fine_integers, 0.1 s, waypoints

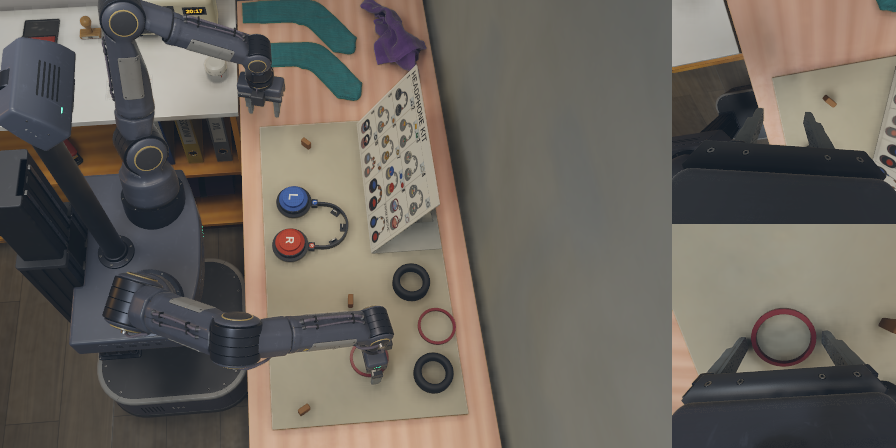R 574 -309 25, 0 0 -100, -13 99 0, 108. L 360 331 143, 0 0 -100, 97 -26 0, 58. Base. Camera 441 -787 1706, 4 44 -90, 100 -8 1
57386,-30947,2532,2039,-31349,-1,10757,35960,33111,14297,-24894,-19143,9,5755,0,0,0

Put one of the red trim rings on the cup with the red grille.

57350,-30926,2545,2142,-31332,67,8357,35928,33180,14302,-24963,-19072,90,5755,8,-47,11
